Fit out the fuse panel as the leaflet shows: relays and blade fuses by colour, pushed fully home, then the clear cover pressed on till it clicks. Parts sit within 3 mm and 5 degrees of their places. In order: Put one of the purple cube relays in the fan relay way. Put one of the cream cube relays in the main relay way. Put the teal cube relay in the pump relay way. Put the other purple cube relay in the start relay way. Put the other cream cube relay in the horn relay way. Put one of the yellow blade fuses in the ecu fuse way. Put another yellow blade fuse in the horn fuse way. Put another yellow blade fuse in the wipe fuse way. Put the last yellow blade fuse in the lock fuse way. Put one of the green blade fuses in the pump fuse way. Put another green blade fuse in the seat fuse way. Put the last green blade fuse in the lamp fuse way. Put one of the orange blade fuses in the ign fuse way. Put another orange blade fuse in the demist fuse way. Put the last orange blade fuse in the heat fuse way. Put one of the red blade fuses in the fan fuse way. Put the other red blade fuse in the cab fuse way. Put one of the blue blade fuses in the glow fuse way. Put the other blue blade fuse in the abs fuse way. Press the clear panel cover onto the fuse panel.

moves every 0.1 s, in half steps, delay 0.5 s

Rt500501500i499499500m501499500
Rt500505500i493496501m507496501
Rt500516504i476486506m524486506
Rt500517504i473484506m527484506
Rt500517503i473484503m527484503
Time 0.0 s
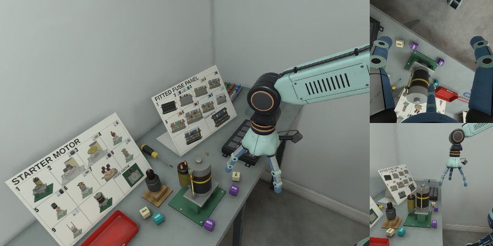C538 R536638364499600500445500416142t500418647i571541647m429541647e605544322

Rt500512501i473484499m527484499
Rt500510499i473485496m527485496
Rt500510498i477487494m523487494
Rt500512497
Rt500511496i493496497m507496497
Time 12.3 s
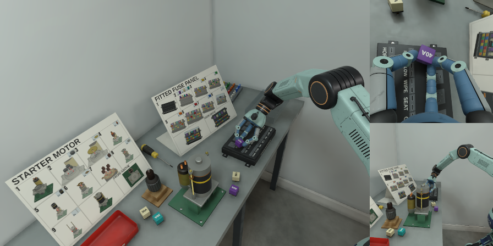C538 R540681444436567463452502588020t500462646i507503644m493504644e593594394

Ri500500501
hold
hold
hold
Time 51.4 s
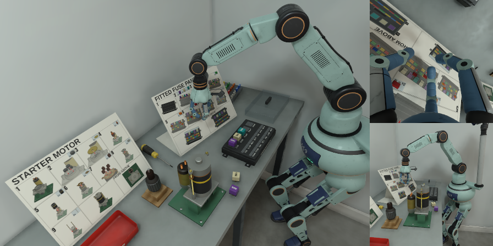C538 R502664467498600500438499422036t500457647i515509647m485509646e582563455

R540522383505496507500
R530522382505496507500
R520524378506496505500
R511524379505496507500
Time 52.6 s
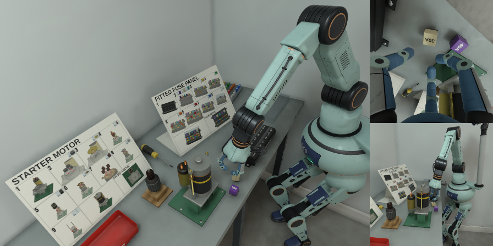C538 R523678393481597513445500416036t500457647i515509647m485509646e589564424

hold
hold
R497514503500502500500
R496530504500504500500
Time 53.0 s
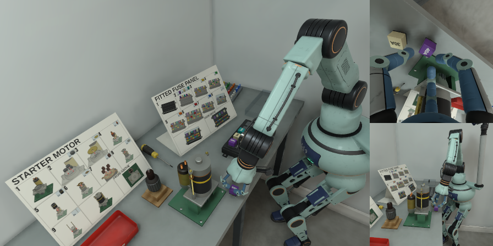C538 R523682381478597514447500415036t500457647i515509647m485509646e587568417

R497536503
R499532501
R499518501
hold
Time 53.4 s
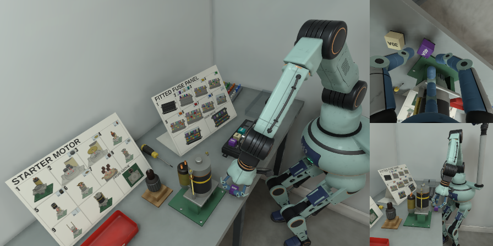C538 R523683381478597514446500416036t500457647i515509647m485509646e587568417

hold
hold
Rt500505500i495497500m504498500
hold
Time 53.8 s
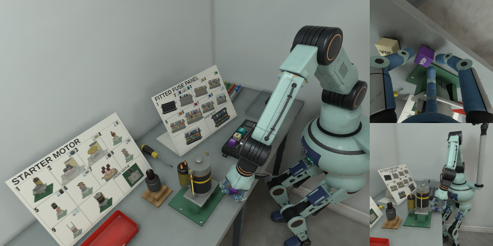C538 R523690382478597514445500416036t500457647i515509647m485509646e584571416

Rt500505500i495497500m504498500
Rt500505500i495497499m504498500
Rt500505500i495497500m504498500
R500498500t500505500i495497500m504497500
R500484500t500500499i500500499m504497500
R501464501499502499500t500499500m502498500
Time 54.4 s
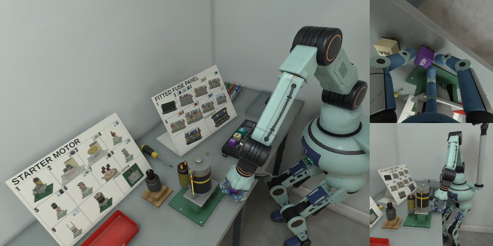C538 R523690382478597514445500416029t500461647i512507647m488507646e584571416

R504436514499508499500t500516495i482488487m516490489
R508418534499516499500t500532488i467480472m529483473
R518430564496532496500t500540479i460477457m537478457
R528454592494548495500i463478458m537479458
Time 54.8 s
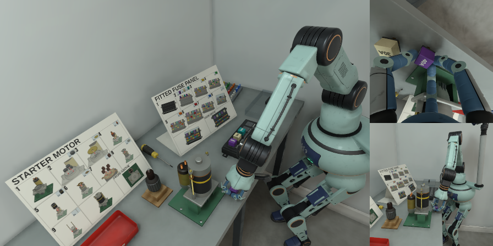C538 R523689382478597514445500416021t500464647i508505648m491505647e585571416

R531476610496558496500
R534494616496560496500t500537481
R535500617497562495500
R536500620498562496500
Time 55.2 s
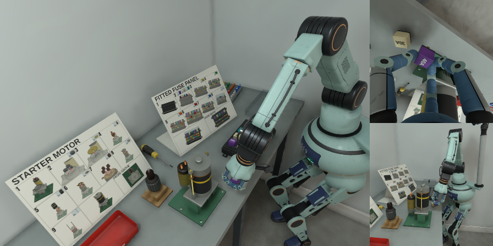C538 R524675387480597514438499422015t500465647i504503645m494503645e591562424

R536500620501562496500
R535500617504562496500
R534500618505562497500
R533500617505562497500
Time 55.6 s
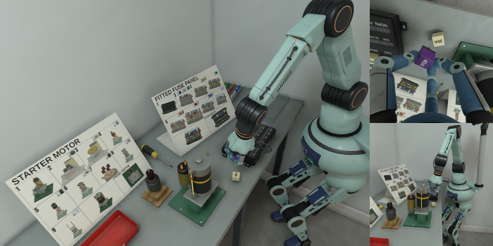C538 R531671411490598516411498455014t500467646i503504645m494504645e597555436

R533500617508562497500
R532500614510560498500
R529502600510552498500
R523504579508540497500
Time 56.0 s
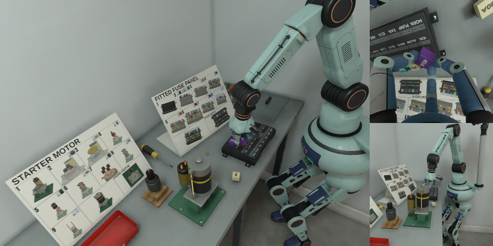C538 R539671437501598518400501501014t500467646i503504645m494504645e601552444

R514516547507524498500
R504524520504510501500
R500518506
hold
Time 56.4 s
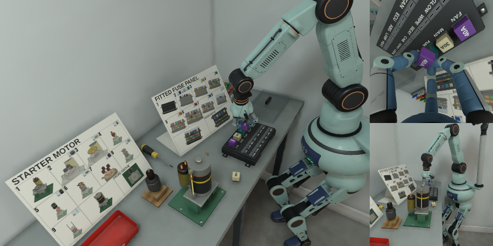C538 R546671463511597520411501545014t500467646i503504645m494504645e602551450

hold
hold
R503512500
R504524501500498500500
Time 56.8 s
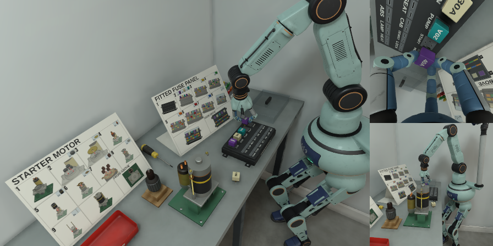C538 R548675472515597521419500559014t500467646i503504645m494504645e599552452

R501524501
R500518500500498500500
R501514501
R501510501
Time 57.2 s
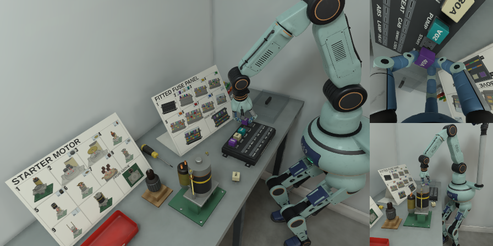C538 R549676472515597521419500559014t500467646i503504645m494504645e599553452

R500506500
hold
hold
R500510500
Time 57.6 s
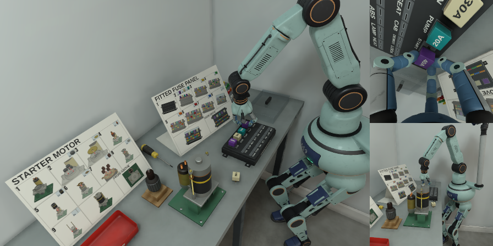C538 R549680472515597521418500558014t500467646i503504645m494504645e596554452

R500518500
R500522500
R500526500m537478459
R501526501
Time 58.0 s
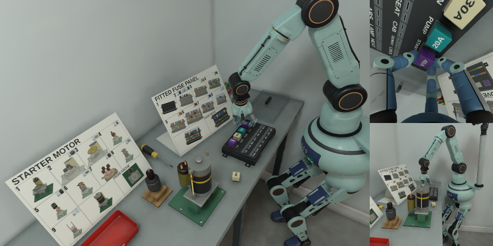C538 R549681472515597521418500558014t500467646i503504645m494504645e596554452

R501524501i465477460
hold
R501520501
R501510501
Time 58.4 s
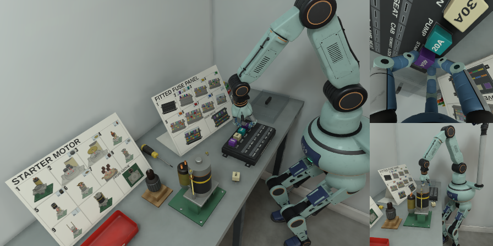C538 R549683472515597521418500558014t500467646i503504644m494504645e593556452

R501498501
R500496500
Ri464476459
hold
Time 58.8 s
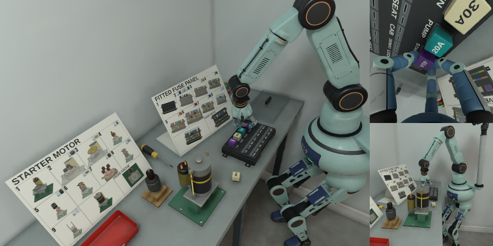C538 R549684472515597521418501557014t500467645i502505644m494504646e593556452

hold
Rt500497499i492492492m508494492
Rt500482500i512504502m491504501
Rt500476499
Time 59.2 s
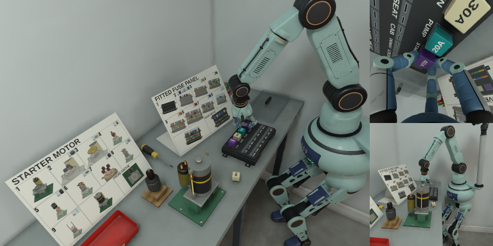C538 R549683472515597521418500558014t500467645i503505645m494504646e594555452

Rt500479499
Rt500501500i509503502
Rt500511501i503501501
Rt500513502i501500500
Rt500506501
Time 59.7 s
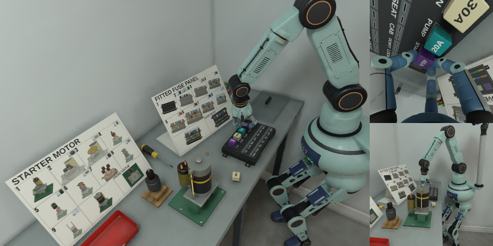C538 R549683472515597521418500558025t500458645i506505644m491505645e594555452

hold
Ri499500500
hold
hold
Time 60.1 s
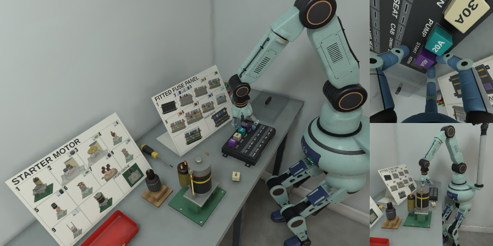C538 R549683472515597521418500558039t500453645i516509647m485508647e594555452

R500482500
R499466499
R493466481497496500500
R483478456494492500500
R470488422492488503500
R461498396489484504500
